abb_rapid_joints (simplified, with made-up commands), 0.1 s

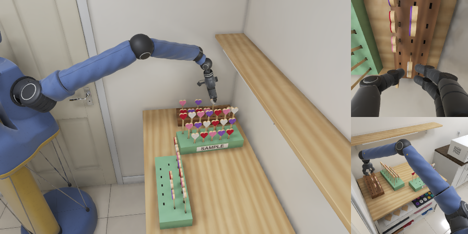R joints -53 135 9 61 -47 30 74, 859 -887 179, 15 -24 -96, 84 54 0, 22, tips 0 -23 176, 15 22 178, -15 21 178. Torso joints 698. Base. Camera -531 -1324 1119, 70 37 -61, 47 -88 0
MoveAbsJ [-52.8,135.0,9.4,61.1,-46.7,30.2,74.3], v10, fine, tool0;
g_MoveTo 22.3;
Set_thumb [0.0,-23.2,176.4];
Set_index [15.2,21.8,177.7];
Set_middle [-15.2,21.4,177.7];
Set_torso [698.0];
Set_base [0.0,0.0,0.0];

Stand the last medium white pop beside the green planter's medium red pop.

MoveAbsJ [-53.5,134.6,9.8,61.3,-46.0,29.4,74.7], v100, fine, tool0;
g_MoveTo 14.8;
Set_thumb [0.0,-19.2,176.4];
Set_index [15.2,17.8,177.7];
Set_middle [-15.2,17.4,177.8];
